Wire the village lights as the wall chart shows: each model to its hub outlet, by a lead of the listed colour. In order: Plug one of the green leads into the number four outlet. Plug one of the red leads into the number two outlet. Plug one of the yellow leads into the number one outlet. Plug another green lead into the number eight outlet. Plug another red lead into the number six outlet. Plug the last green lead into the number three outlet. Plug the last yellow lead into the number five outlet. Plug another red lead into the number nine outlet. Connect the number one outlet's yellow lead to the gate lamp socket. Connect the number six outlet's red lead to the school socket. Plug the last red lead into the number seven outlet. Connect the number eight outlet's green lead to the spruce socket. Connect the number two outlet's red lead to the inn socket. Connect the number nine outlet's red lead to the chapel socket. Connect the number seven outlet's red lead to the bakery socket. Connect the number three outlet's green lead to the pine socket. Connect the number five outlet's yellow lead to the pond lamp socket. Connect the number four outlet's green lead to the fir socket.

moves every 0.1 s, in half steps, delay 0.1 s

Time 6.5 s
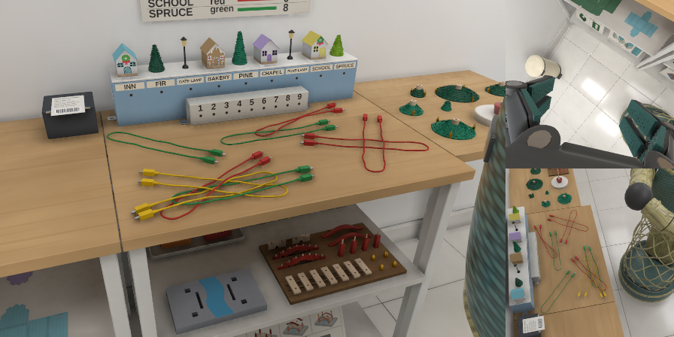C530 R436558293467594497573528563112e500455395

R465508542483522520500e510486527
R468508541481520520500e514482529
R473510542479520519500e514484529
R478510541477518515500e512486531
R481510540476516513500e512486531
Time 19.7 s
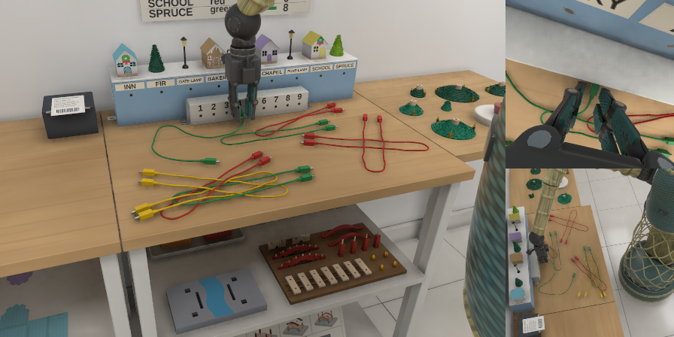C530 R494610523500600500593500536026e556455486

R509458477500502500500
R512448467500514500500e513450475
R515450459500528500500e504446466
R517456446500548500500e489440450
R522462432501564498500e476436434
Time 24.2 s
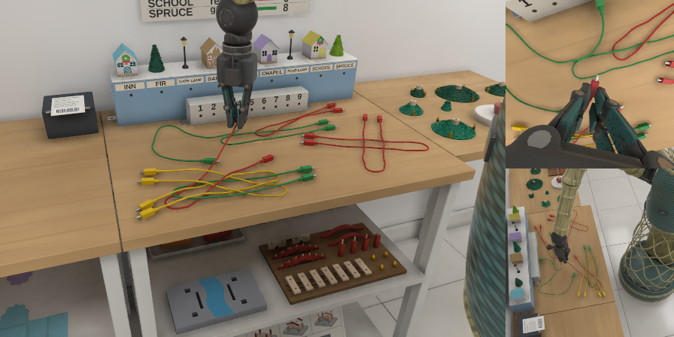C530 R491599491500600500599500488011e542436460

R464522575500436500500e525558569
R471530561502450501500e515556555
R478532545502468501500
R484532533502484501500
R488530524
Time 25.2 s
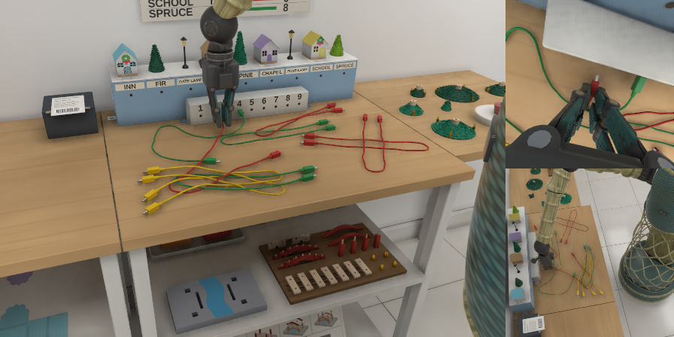C530 R481609511500600500593500535011e546455479

hold
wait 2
R501498498
hold
hold
R496500502506498502500
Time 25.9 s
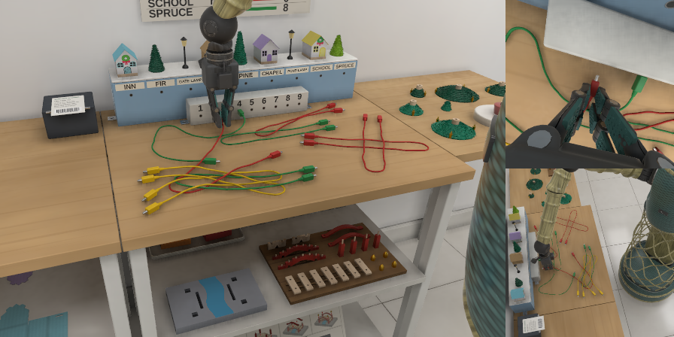C530 R481609511500600500594500535011e546455479

R489502505509498504500
R490500507508498503500
R496500512504500501500
R496500517502500501500
R493500517
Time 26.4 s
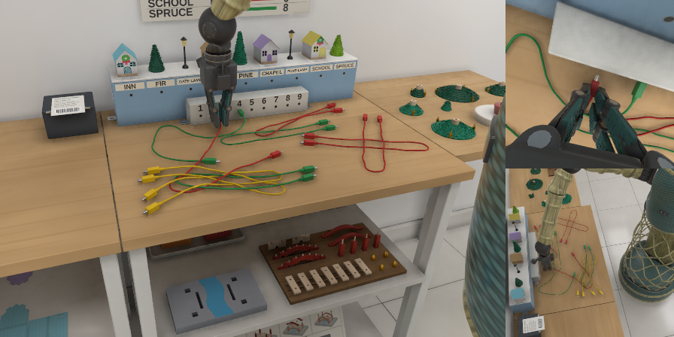C530 R479610513498600505593500536011e544455477

R490498517
R492498519
R493496517
R497498515
R499498504
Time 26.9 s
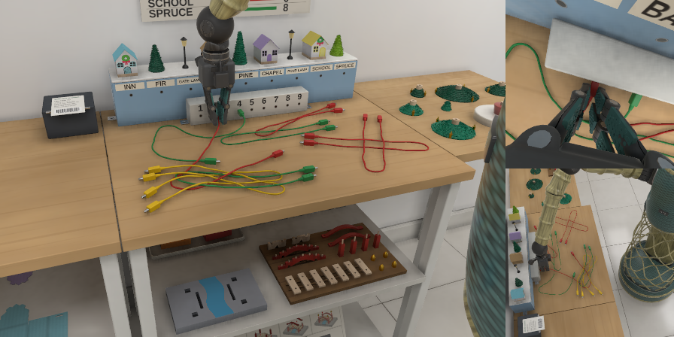C530 R478610516499600504593500537011e544458479

R502496497
R503496495
R503496495
hold
R502496494
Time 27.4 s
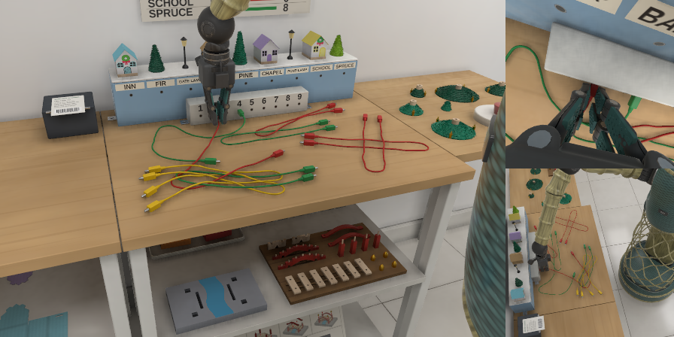C530 R477610517498600505593500537011e544457478

R502496494500500500515
hold
hold
hold
R500498497
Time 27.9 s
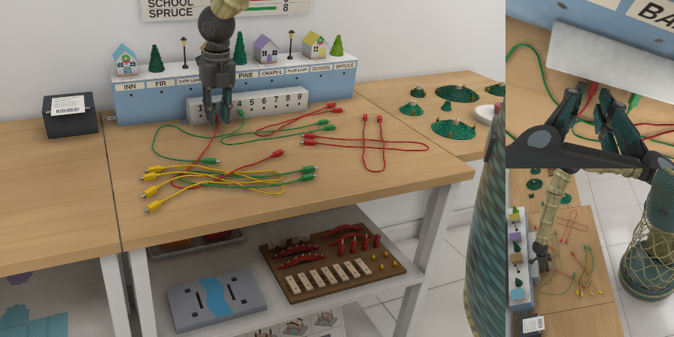C530 R478610516497600505593500537026e544457478

R503478490
R505456476
R502444462500488500500
R495446452498474499500e523458489
R480454439498456499500e520468492
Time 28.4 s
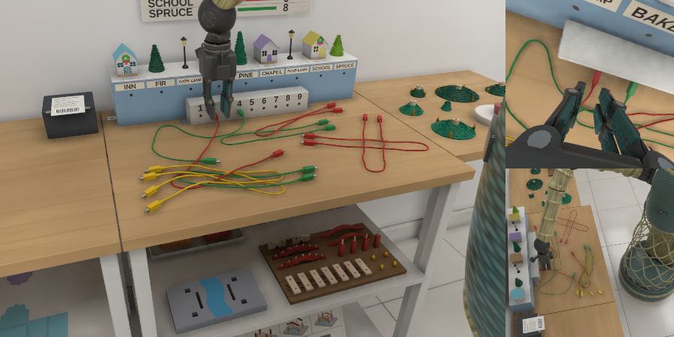C530 R478602512497600505592501540026e546449475

R463464427497442498500e509480491
R450478418498436496500e493496493
R442490412498436496500e485508494
R441500411497434498500
R438502414498434499500
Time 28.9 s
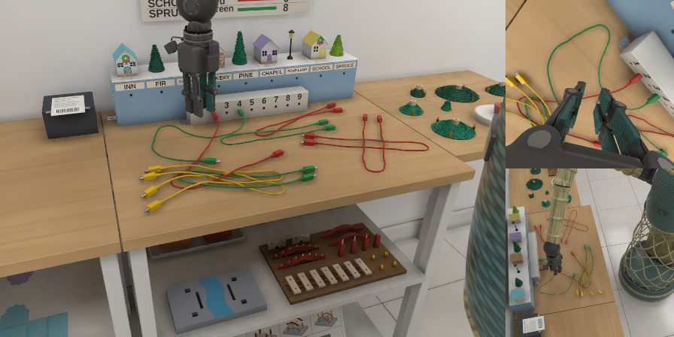C530 R468594492498600503560499580026e547445472

R440498415498434499500
R439498413498436499500
R440498415498438499500e469528492
R442498422498442499500e469528492
R453500435500450497500e470524491
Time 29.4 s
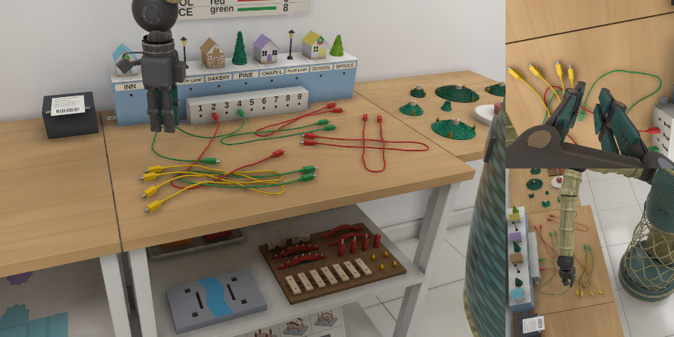C530 R452594468499600501503499600026e538451469

R463500449498460499500e475518490
R481500472498478499500e489510495
R495498489e498504499
hold
R500500500
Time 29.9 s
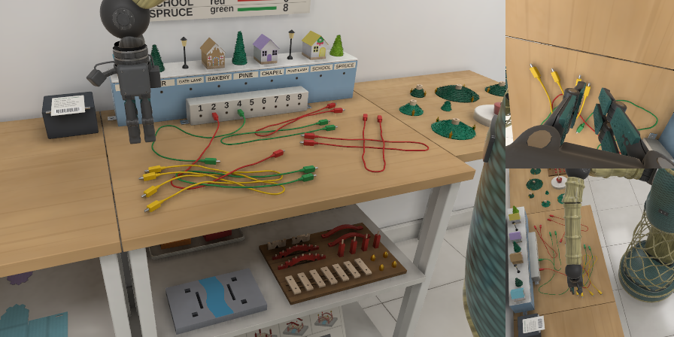C530 R444594457501600500473500596026e533455467

R502502501499500502492
R510516503491500499500
R521532505481498496500
R529552511476498493500
R532560513476498493500
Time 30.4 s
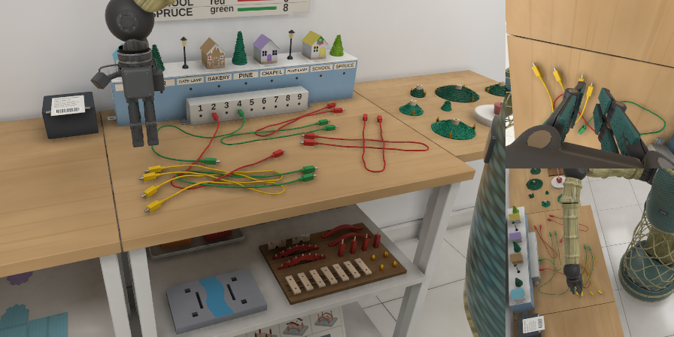C530 R446597457502600493473507596021e535459472

R529560508475498494500
R521554505476500495500
R513544502485500497500e510558531
R504534501e501534513
R500518500e498516503
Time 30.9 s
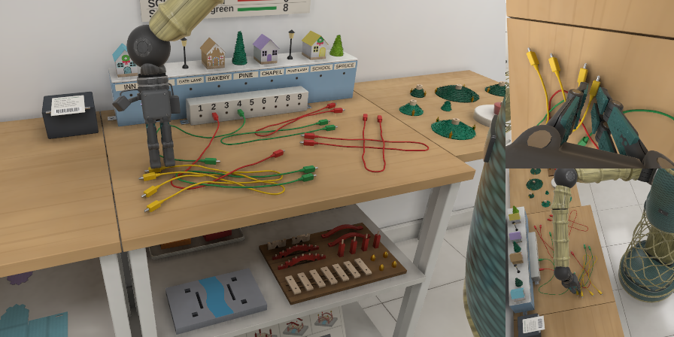C530 R453612460507596474473527592018e540478485

R499504502
R498502506
R497504510503500500500
R496502509513500502500
R497502508523500506500
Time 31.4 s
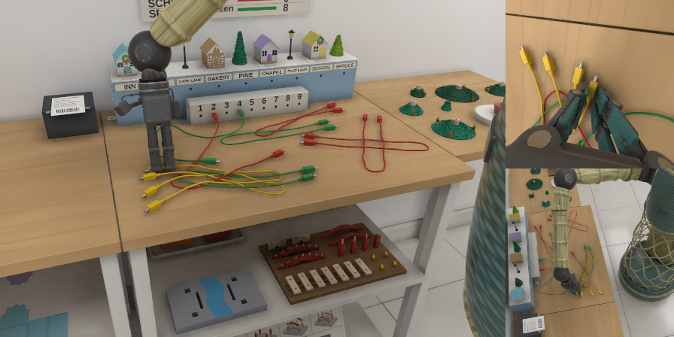C530 R452614461507596474473527592017e539480485

R501502506524500507500
R502502501524500507500
R503502500523500506500
R501502498521500505500
R500502500513500502500
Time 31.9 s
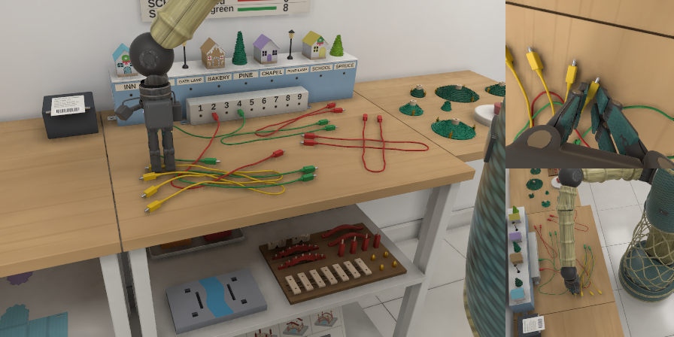C530 R452615462501600494472506596018e533468475

R500500497
R498500499
hold
hold
hold
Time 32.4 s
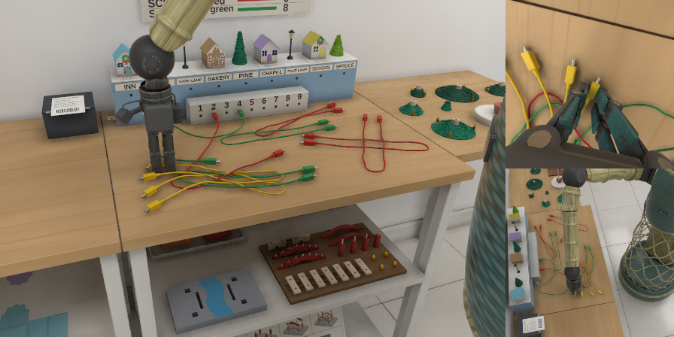C530 R452615462500600499472500596018e530465471

hold
hold
R500500500500500500482
hold
hold
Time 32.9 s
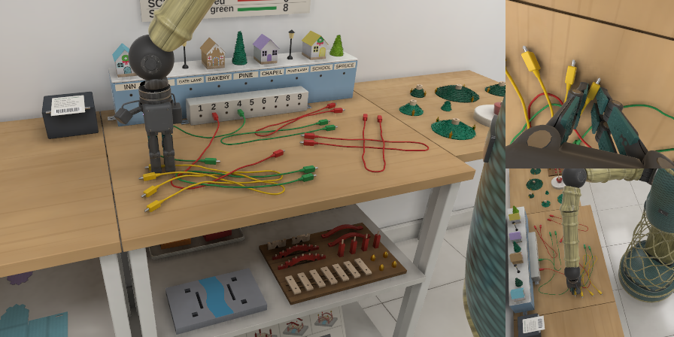C530 R452615462500600499472500596018e530465471

hold
R502498501
R502482501502504501500
R503462502502512501500
R509446511500528500500
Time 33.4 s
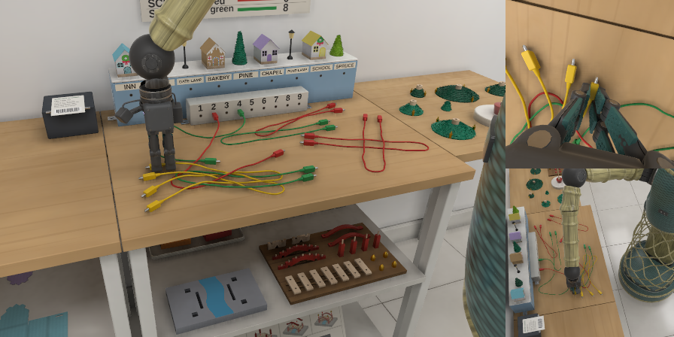C530 R452614462499600500473500596011e531464470

R517440524500546497500e527456500
R529448545500564497500e533454502
R541460566500576500500e537456504
R552474582500580500500
R556486587500582500500
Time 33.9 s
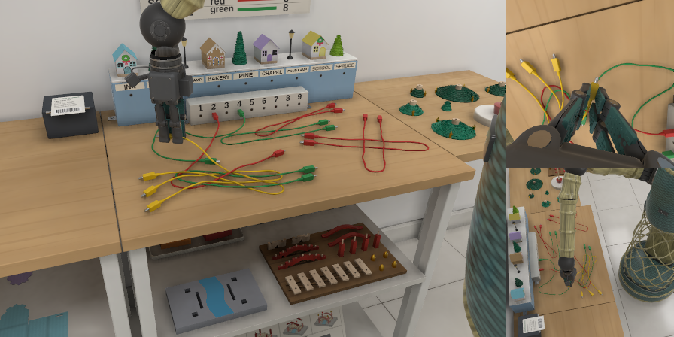C530 R458601472499600500520500598011e538452470

R555496588501584498500
R548502588501582498500
R540512582501574498500e509506511
R528524571501564498500e500520514
R513532558503546500500
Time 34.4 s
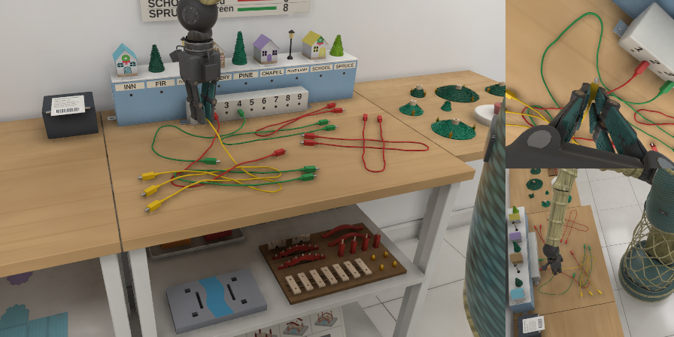C530 R472600496500600499582501557011e544448473

R502534546502526501500
R497534532502512501500
R495530524
R496518512
R498504503
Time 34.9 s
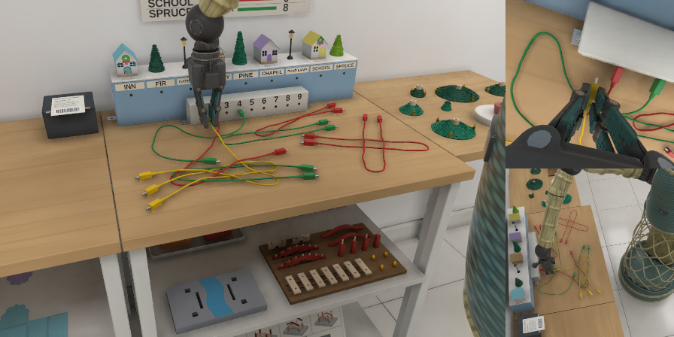C530 R473609508500600500593500536011e542457476

hold
R500498497
hold
hold
hold
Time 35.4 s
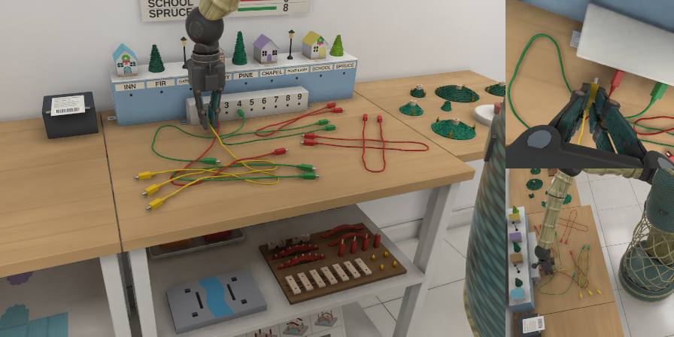C530 R473610508499600500593500536011e541457476

R498498499
R493504503504500501500
R487508508508500503500
R486506512506500502500
R493502517504500501500
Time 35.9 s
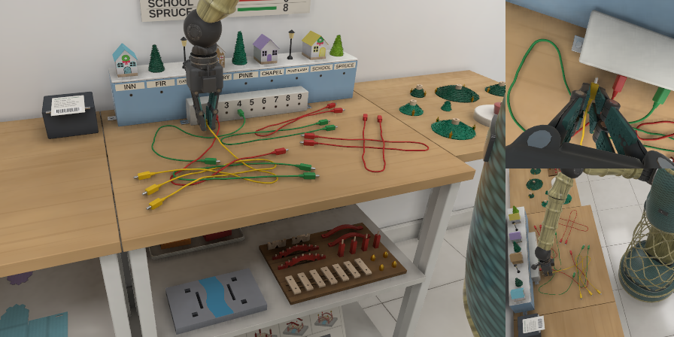C530 R471611509498600503593500536011e539458475

R494500518
R493500517
R492498519
R489498522
R492502521
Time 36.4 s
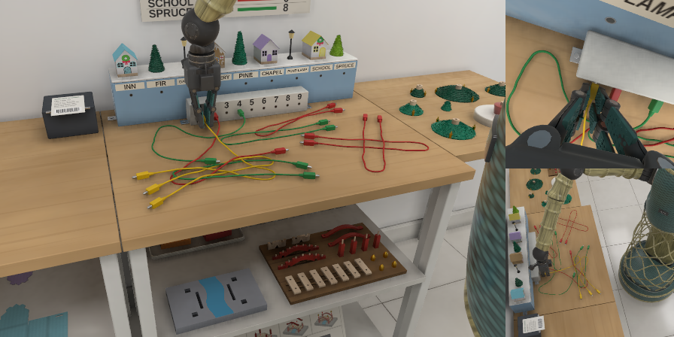C530 R469611513499600504593500536011e538460475

R496502517
R499502504
R501502498
hold
hold
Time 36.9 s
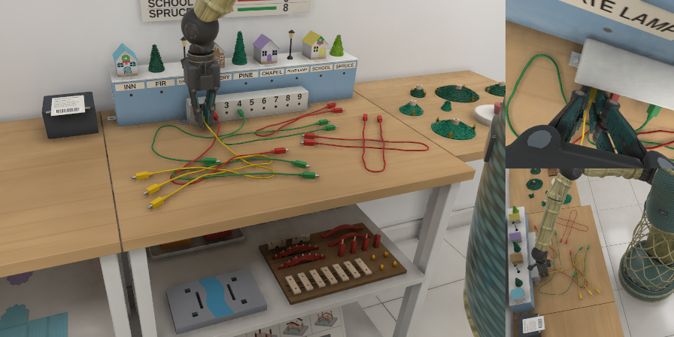C530 R469611514498600505593500536011e539460476

R501500498498500499515
R500502497
hold
hold
R500494497
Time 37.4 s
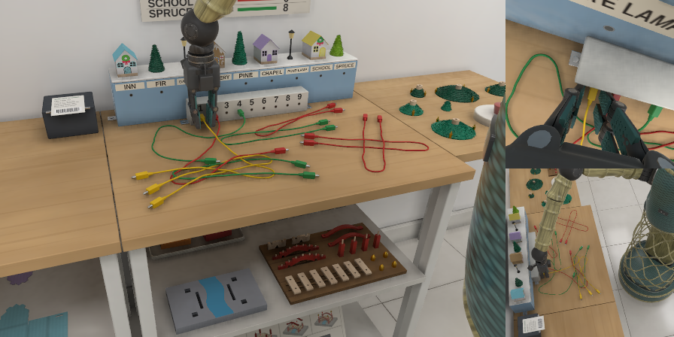C530 R469611514498600504593500536026e538461476

R504476491
R510456483500502500500
R523440477500512500500e524442483
R538436478500522500500
R561444490498534499500
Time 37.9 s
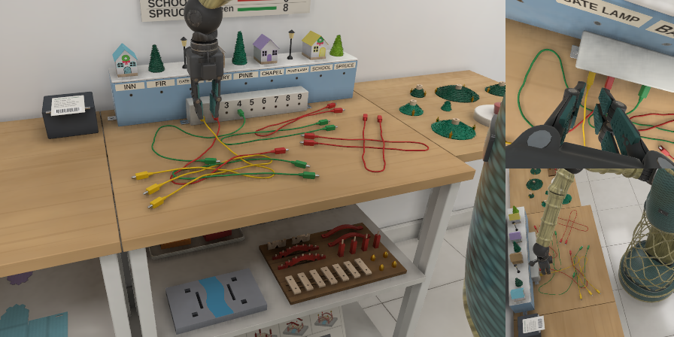C530 R472601511498600504595500531026e541453473

R583460505498544499500
R596480517498550499500
R600494525498550499500
R599500526497548498500
R597500525498548499500e541480515
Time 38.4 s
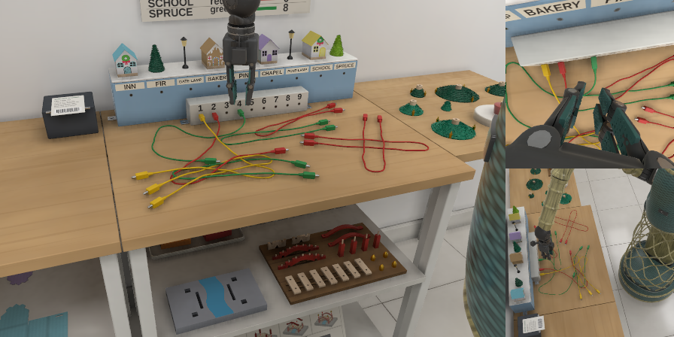C530 R496594514500600504599501489026e551439470

R600500525498548499500e542482513
R600500525498548499500
R597498525498548499500
R599498526498550499500
R599500526498548499500
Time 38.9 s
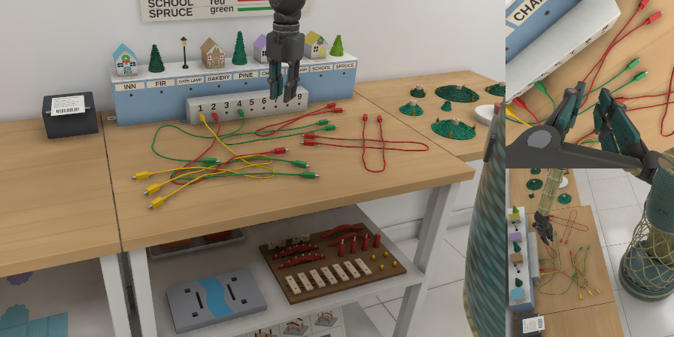C530 R522594522501600501585500447026e562434473

R597500525500548500500
R594500523500546500500
R587498523500542500500
R570498518500536500500e538496515
R554498514500528500500e531496512
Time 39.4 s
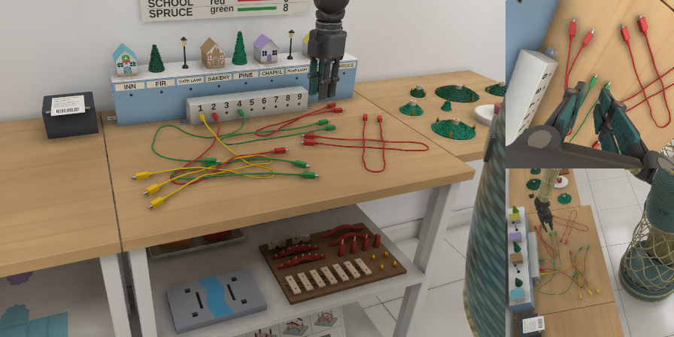C530 R548594529500600500555500416026e574431477

R533500509498516499500e514498505
hold
hold
hold
R501498498
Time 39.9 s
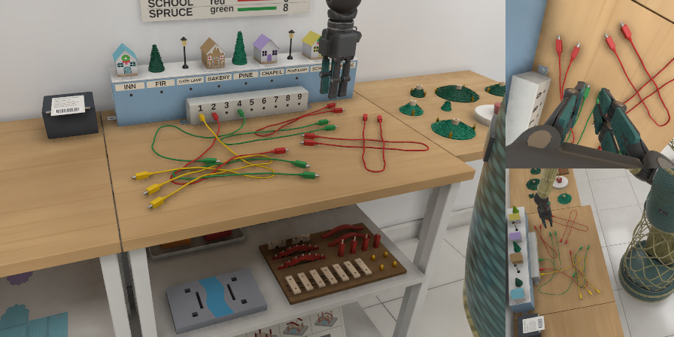C530 R553594531500600499546500411026e578431479

hold
hold
R497498498
hold
hold
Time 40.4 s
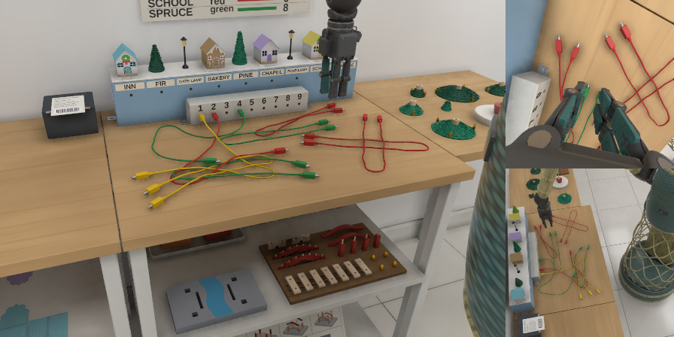C530 R553594530500600499546499411026e578430479

hold
R489516495
R478534489
R469552488
R467560488502498501500
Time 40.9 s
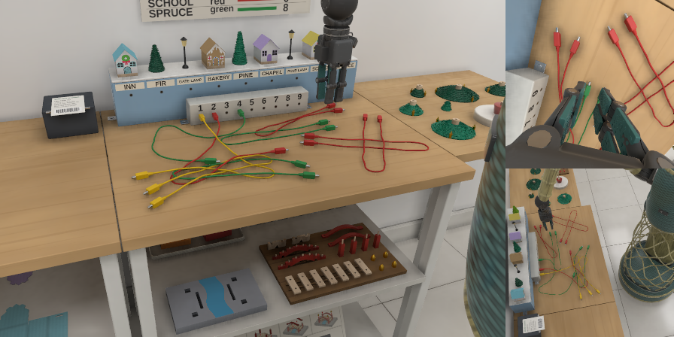C530 R550599529500600499546499411026e575433480

R472560487
R481554489
R489544492
R495532497
R497516498
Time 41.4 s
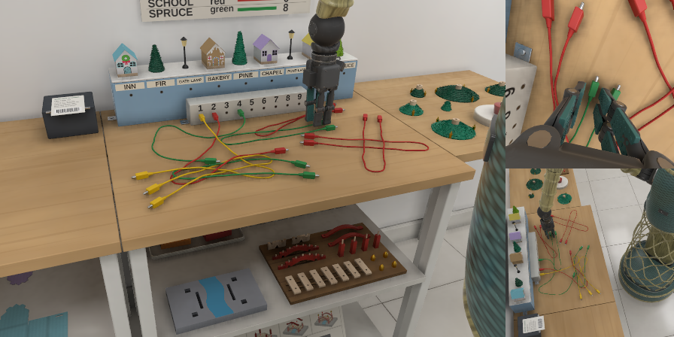C530 R545614527500600500547500412026e567444484

hold
hold
hold
R498500499500500500474
hold
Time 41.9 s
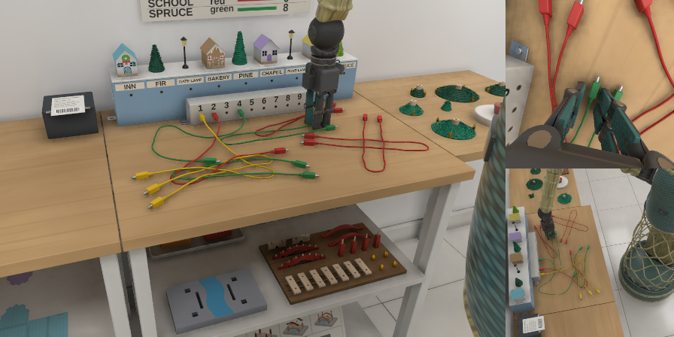C530 R544615527500600500546500411026e566446485

hold
hold
hold
R503500500
R503490500500498500500
R501474498500494500500
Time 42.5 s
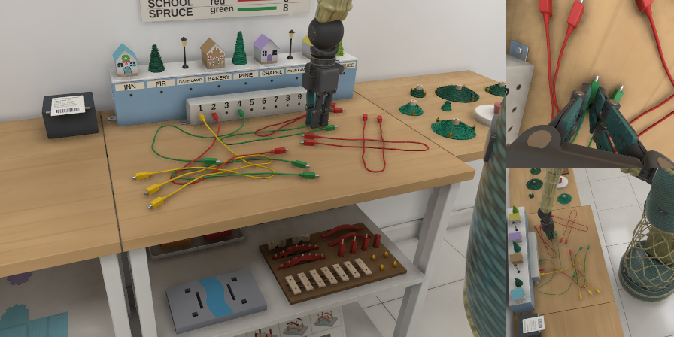C530 R544615527500600500547500411011e566446485

R498462499500480500500
R498462499500462500500e528474495
R497462498500444500500e540474499
R492458497500428500500e544472497
R486456495498420499500e544472497
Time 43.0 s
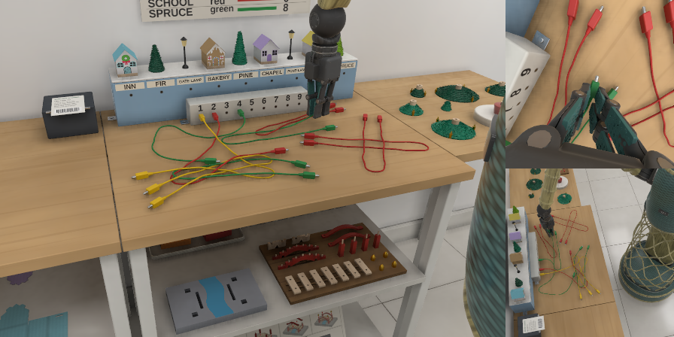C530 R544607527500600500569501427011e572440484

R478458489498420499500e542478500
R470474491500420500500
R463498496500418500500
R465516504500424500500
R473524510499434502500
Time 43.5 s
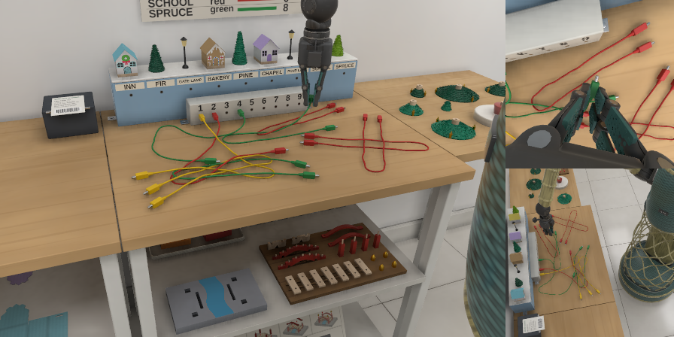C530 R538599525500600500600500495011e581436485

R482528514499448502500
R487530518500466500500e512540531
R486532520502482501500e501538526
R487532518
R491522513
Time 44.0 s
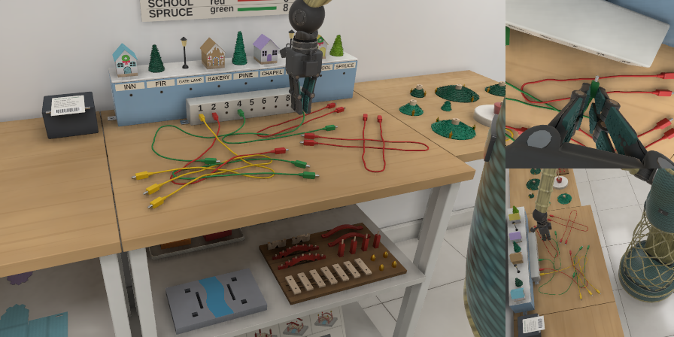C530 R532607529500600500593500536011e584447493

R497508505
R500500500
hold
hold
R493500510
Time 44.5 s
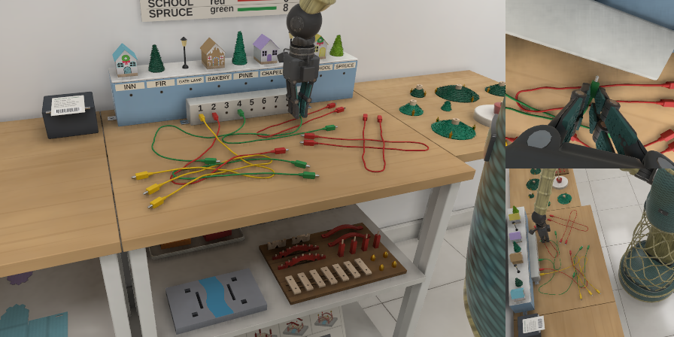C530 R531610531500600500593500537011e583450494

R486502520
R485502521
R488500521500500500500
R492498519
R491498523
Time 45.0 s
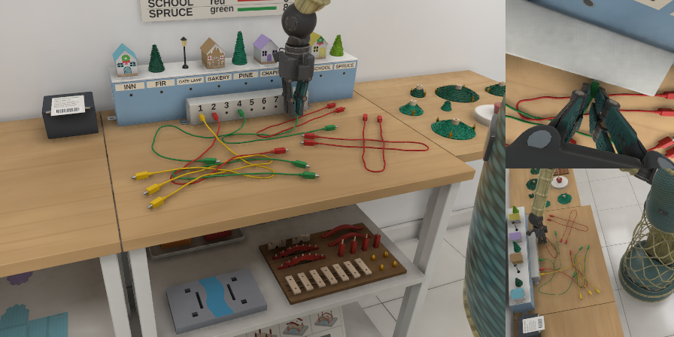C530 R528611535500600499593500537011e583452496

R490502520
hold
R499502502
R500502497
hold
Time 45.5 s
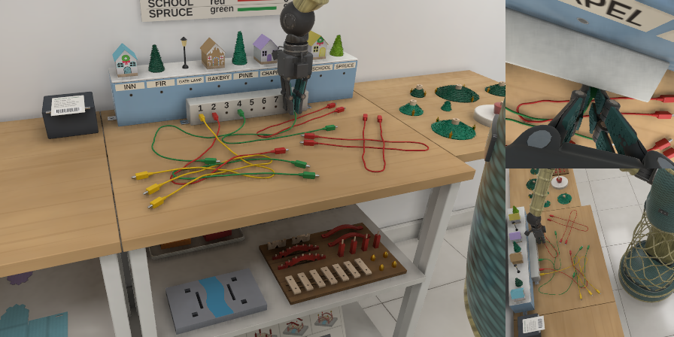C530 R528610537500600500593500536011e583453496

hold
R500500497500498500515
hold
hold
R501500498
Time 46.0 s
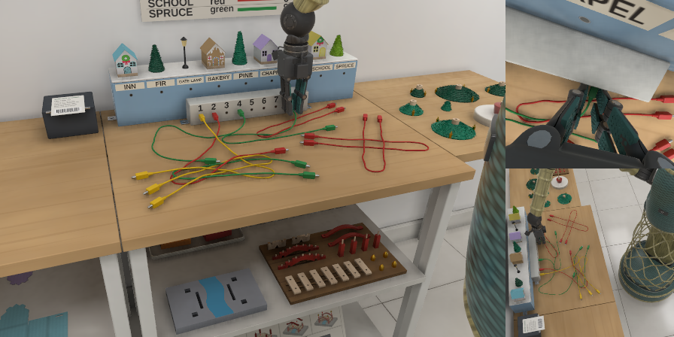C530 R528610537500600500593500537026e582453496

R506486495
R510462485
R517444480500508500500
R522440483500520500500e528452478
R531448498498530499500e528460481
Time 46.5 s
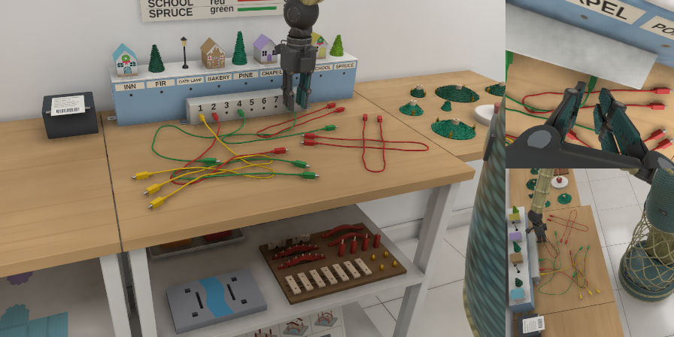C530 R530604535500600500594500535026e585447493

R538462515498536499500e523468485
R540474526500538500500e519480491
R541484532500538500500e518490498
R545492537500538497500e515498503
R544496539501538498500
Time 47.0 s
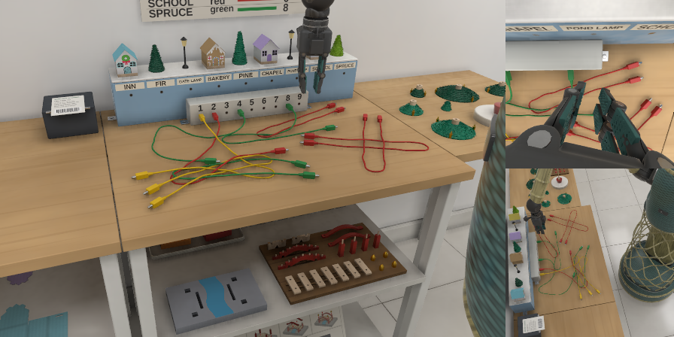C530 R540594539499600500600501503026e592439490

R543498540501538498500
R544498541500540500500
R544498539500538500500
R542498537501536498500
R531498529501528498500
